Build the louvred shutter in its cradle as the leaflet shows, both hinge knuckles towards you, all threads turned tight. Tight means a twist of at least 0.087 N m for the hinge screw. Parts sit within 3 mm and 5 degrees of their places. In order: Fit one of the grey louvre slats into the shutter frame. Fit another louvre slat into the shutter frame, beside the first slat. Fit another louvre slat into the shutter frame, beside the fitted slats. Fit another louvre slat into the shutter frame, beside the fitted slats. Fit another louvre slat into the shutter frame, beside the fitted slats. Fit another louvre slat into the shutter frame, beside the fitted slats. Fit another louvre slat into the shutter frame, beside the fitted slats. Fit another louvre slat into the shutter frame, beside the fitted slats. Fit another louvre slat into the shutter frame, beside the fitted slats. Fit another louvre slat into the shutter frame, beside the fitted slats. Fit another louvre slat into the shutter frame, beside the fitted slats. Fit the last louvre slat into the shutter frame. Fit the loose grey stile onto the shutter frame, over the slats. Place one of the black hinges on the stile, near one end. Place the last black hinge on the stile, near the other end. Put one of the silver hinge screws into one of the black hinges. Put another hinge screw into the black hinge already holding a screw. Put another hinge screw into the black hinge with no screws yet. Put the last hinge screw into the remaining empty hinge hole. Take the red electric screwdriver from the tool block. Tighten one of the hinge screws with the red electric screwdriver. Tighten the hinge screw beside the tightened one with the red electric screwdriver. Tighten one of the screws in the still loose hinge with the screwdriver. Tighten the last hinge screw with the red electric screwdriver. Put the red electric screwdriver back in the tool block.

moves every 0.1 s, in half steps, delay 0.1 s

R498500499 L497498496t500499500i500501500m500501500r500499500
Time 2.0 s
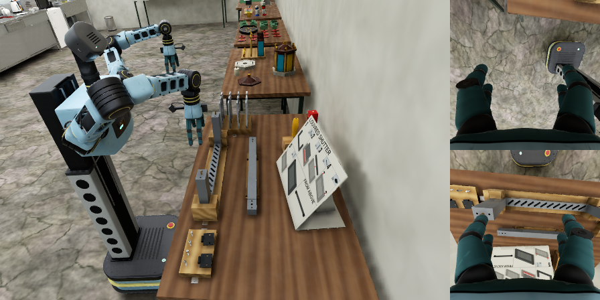C536 R464643481500600500501500600112t519434631i519566631m481566631r481434631e420574420 L419631639500600500499500400111t519566631i519434631m481434631r481566631e346590619

L496496498t500488500i500512500m500512500r500488500
L496494498t500488500i500512500m500512500r500488500
R497498496 L498492499t500489500i500511500m500511500r500489500
Lt500489500i500511500m500511500r500489500
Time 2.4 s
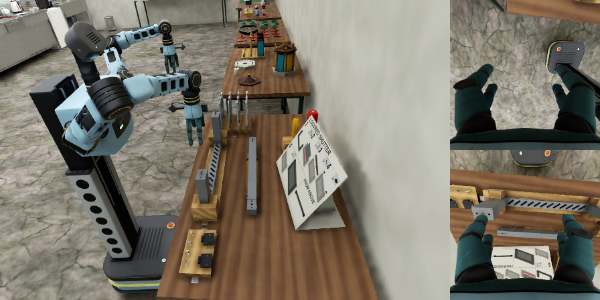C536 R464643482500600500501500600112t519434631i519566631m481566631r481434631e421574420 L419630639500600500499500400092t519554631i519445631m481445631r481555631e346590619

Lt500489500i500511500m500511500r500489500
Lt500489500i500511500m500511500r500489500
Lt500489500i500511500m500511500r500489500
Lt500489500i500511500m500511500r500489500
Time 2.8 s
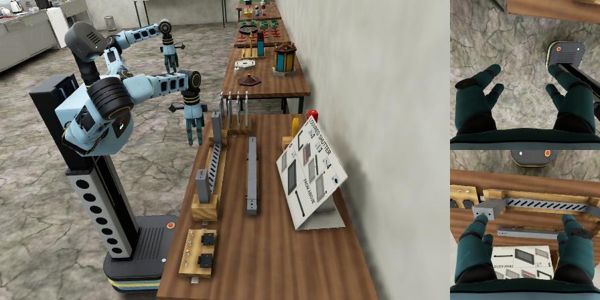C536 R464643481500600500501500600112t519434631i519566631m481566631r481434631e420574420 L419630639500600500499500400070t519542631i519456631m481456631r481544631e346590619

Lt500489500i500511500m500511500r500489500
L497498496t500495500i500511500m500511500r500489500
L495498496t500495500i500505500m500505500r500495500
Lt500498499i500501499m500501499r500499499
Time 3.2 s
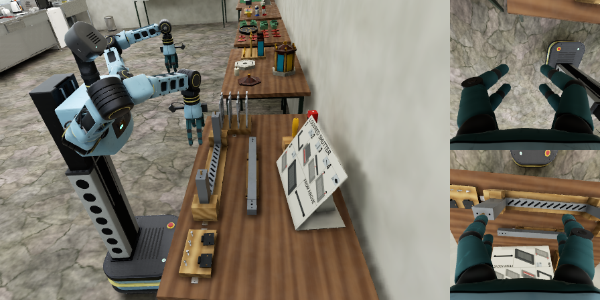C536 R464643481500600500501500600112t519434631i519566631m481566631r481434631e420574420 L419630639500600500499500400047t519531631i519468632m481468632r481532632e346590619

Lt500494499i500506499m500506499r500494499
Lt500499500i500502500m500502500r500498500
Lt500497499i500507499m500507499r500493499
Lt500501500i500499500m500499500r500501500
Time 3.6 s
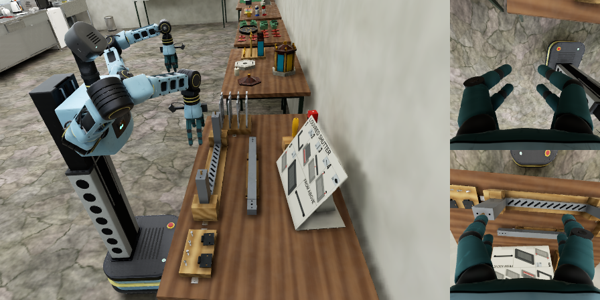C536 R464643481500600500501500600112t519434631i519566631m481566631r481434631e420574420 L418630639500600500499500400039t519527631i519472631m481472631r481528631e346590619

L497496496i500499500m500499500r500501500
R498492499e502492501 L497488496e500492500
R498478499e502478501 L497476496e500478500
R498460499e500460500 L498460499e502460501
R497444496e500448500 L498444499e502450501
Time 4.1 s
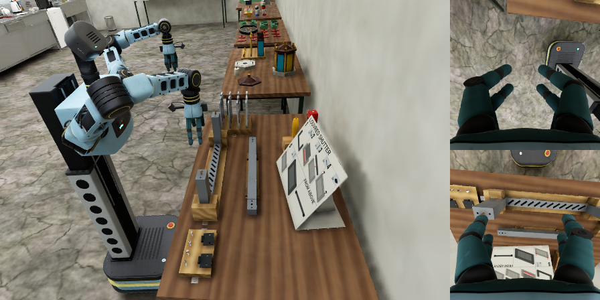C536 R464642482500600500501500600112t519434631i519566631m481566631r481434631e421573420 L418628639500600500499500400040t519528631i519472631m481472631r481528631e346589619

R497432496e497442501 L496432498e504442502
R497434496e497442501 L497434496e502444501
R496438498e499446502 L497438496e502444501
R496446498e502448501 L499444497e502448501
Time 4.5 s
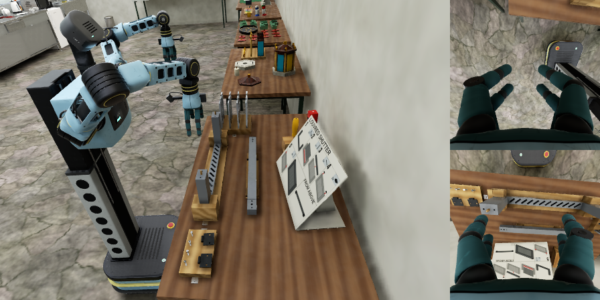C536 R464632481500600500501500600112t519434631i519566631m481566631r481434631e420564420 L418618639500600500499500400040t519528631i519472631m481472631r481528631e346580619

R498448499e502448501 L499448497e502448501
R499448497e502448501 L498448499e500448500
R499446497e502448501 L496446498e500448500
R497446496e500448500 L496444498e500446500
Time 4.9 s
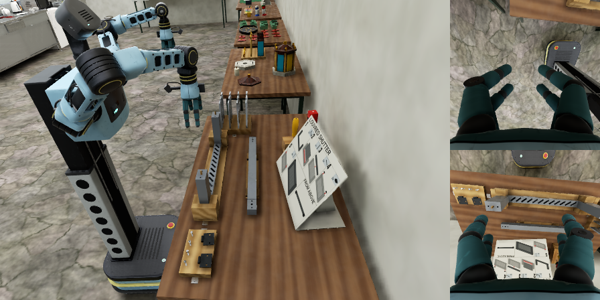C536 R464622482500600500501500600112t519434631i519566631m481566631r481434631e420555420 L419609639500600500499500400040t519528631i519472631m481472631r481528631e347571619

R496450498e502448501 L497448496e500448500
R496460498e504450502 L497458496e498450499
R498476499e504466502 Le497464501
hold
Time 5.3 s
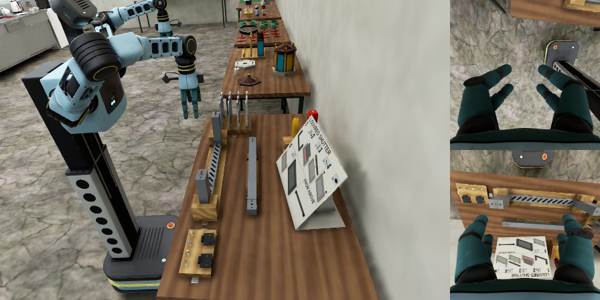C536 R464614482500600500501500600112t519434631i519566631m481566631r481434631e420546420 L418600639500600500499500400040t519528631i519472631m481472631r481528631e346562619

hold
R497498496
hold
hold
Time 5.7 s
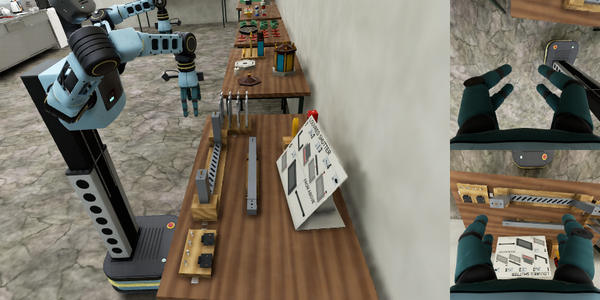C536 R464613482500600500501500600112t519434631i519566631m481566631r481434631e421544420 L419600639500600500499500400040t519528631i519472631m481472631r481528631e346559619

hold
B505498499
B515494495
L502496496 B528489491
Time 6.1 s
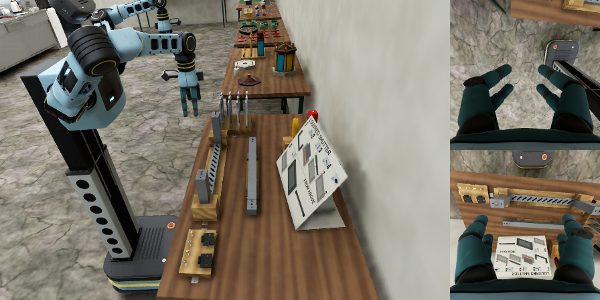C536 R465612481500600500501500600112t519434631i519566631m481566631r481434631e421544420 L419599639500600500499500400040t519528631i519472631m481472631r481528631e347559618

B539484487
B547480485
B551479484
B549480484
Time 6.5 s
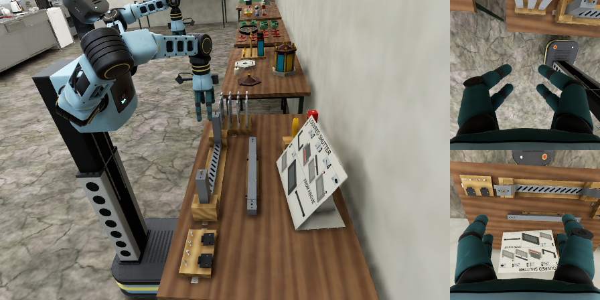C536 R481613470500600500505500600112t519434631i519566631m481566631r481434631e432544411 L441599629500600500495500400040t519528631i519472631m481472631r481528631e365559613

B543483486
B533487490
B520492494
hold
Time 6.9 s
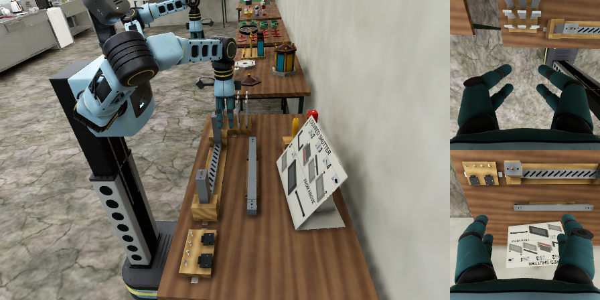C536 R497613458499600500508500600112t519434631i519566631m481566631r481434631e446544401 L463599618499600500492500400040t519528631i519472631m481472631r481528631e387559605

hold
hold
hold
hold
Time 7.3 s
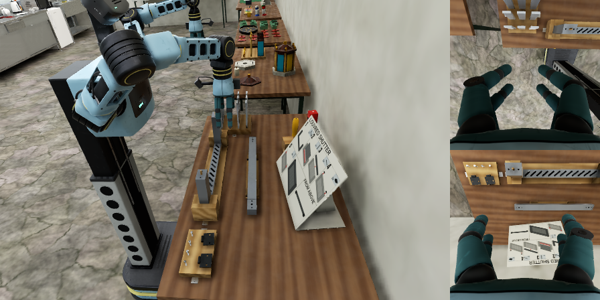C536 R495612458500600500508500600112t519434631i519566631m481566631r481434631e448543400 L461599619500600500492500400040t519528631i519472631m481472631r481528631e389559604

hold
hold
hold
hold
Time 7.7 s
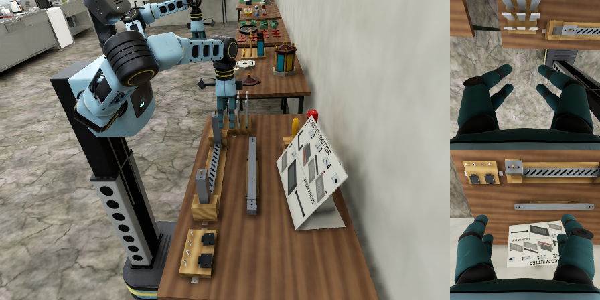C536 R497613458500600500508500600112t519434631i519566631m481566631r481434631e448544400 L463599618500600500492500400040t519528631i519472631m481472631r481528631e389559604

hold
hold
hold
R493508477502486496500
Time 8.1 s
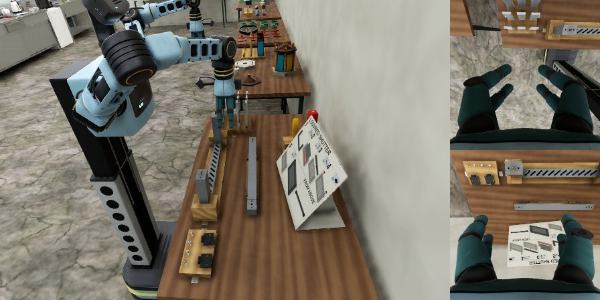C536 R497613458500600500508500600112t519434631i519566631m481566631r481434631e448544400 L463599618500600500492500400040t519528631i519472631m481472631r481528631e389559604

R488514456504474495500
R483520439505462494500
R481522429505458494500
R481524429506456492500
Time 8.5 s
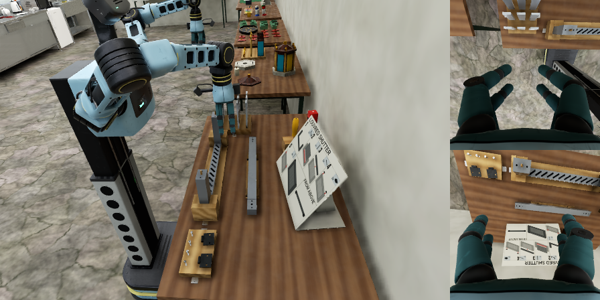C536 R495615451502600502493498600112t519434631i519566631m481566631r481434631e445546394 L463599618500600500492500400040t519528631i519472631m481472631r481528631e389559604

R483526430506456492500
R482526431506456492500
R483526430505456494500
R483524430505456494500e456558434
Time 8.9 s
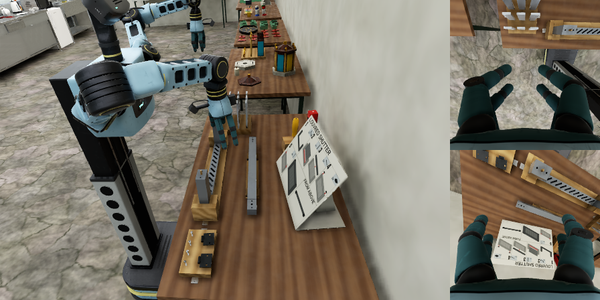C536 R492620439506600508467495594112t519434631i519566631m481566631r481434631e439552381 L463599618500600500492500400040t519528631i519472631m481472631r481528631e389559604

R483524430505456494500e454564438
R481526429506456492500e448566442
R483526430506456492500
R483526430506456492500
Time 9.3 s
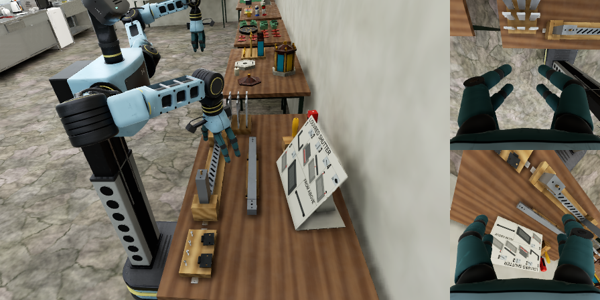C536 R490624428508599513443493582112t519434631i519566631m481566631r481434631e430562370 L463599618500600500492500400040t519528631i519472631m481472631r481528631e389559604

R483524430505456494500e448560464
R482524431505456494500
R483526430503456493500
R483526430504458491500
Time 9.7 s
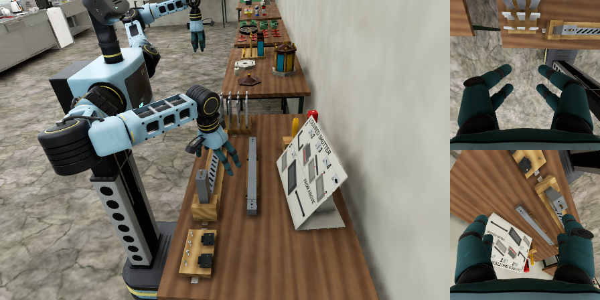C536 R487628416507598520423493564112t519434631i519566631m481566631r481434631e421573363 L463599618500600500492500400040t519528631i519472631m481472631r481528631e389559604

R483526430504456491500
R482524431506456492500
R484524432505456494500
R484524432505456494500
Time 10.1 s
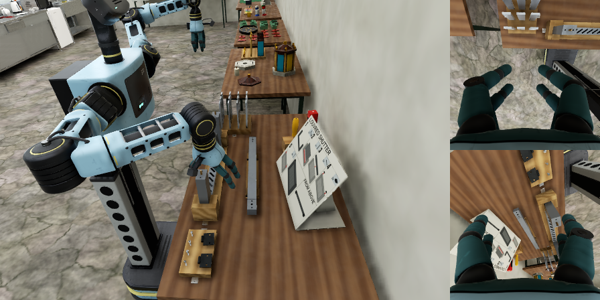C536 R484633403507596526408496539112t519434631i519566631m481566631r481434631e410582360 L463599618500600500492500400040t519528631i519472631m481472631r481528631e389559604

R484526432505456494500
R485524435506458492500
R486520442503464493500
R490514462503476495500
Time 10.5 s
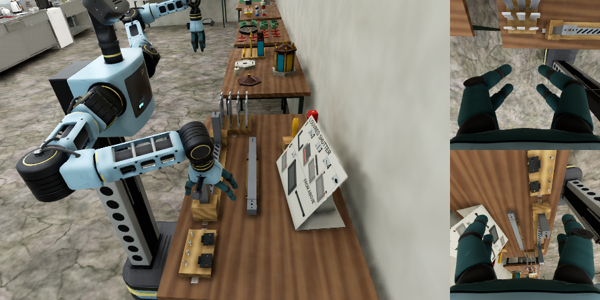C536 R482637393504595530401498517112t519434631i519566631m481566631r481434631e406585359 L463599618500600500492500400040t519528631i519472631m481472631r481528631e389559604

R493506481
hold
hold
hold
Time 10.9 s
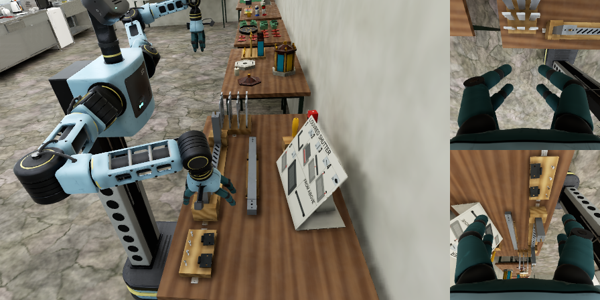C536 R481639389503595531400500509112t519434631i519566631m481566631r481434631e404587359 L463599618500600500492500400040t519528631i519472631m481472631r481528631e389559604

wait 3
R497498501
hold
hold
L498500499
L507506495495498496500
L524516483489496490500
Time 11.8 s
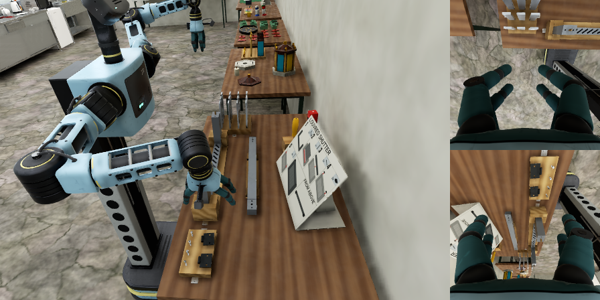C536 R481638389503595531400500510112t519434631i519566631m481566631r481434631e404587359 L463599618500600500492500400040t519528631i519472631m481472631r481528631e389559604

L546526469480490482500e509512509
R498498499 L569536453469486472500e513514511
L588542436457478466500e515520514
L607540421444468460500e520530518
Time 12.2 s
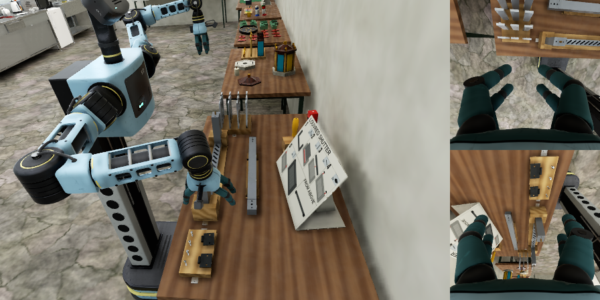C536 R481638389503595531400500510112t519434631i519566631m481566631r481434631e404587359 L470603613509599490496491401040t519528631i519472631m481472631r481528631e391561605

L625534407431456458500e525534521
L636524401420444459500e530538521
L644514403407432462500e534542521
L648502414395420469500
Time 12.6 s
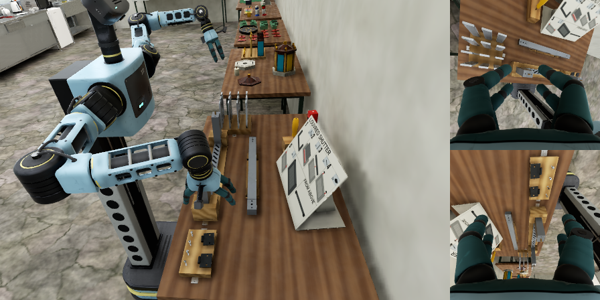C536 R481638389503595531400500510112t519434631i519566631m481566631r481434631e404587359 L491609598535585461512455412040t519528631i519472631m481472631r481528631e396566609

L649498434386408478500
L643506465380398491500
L635528496376390505500
L617562525375382520500
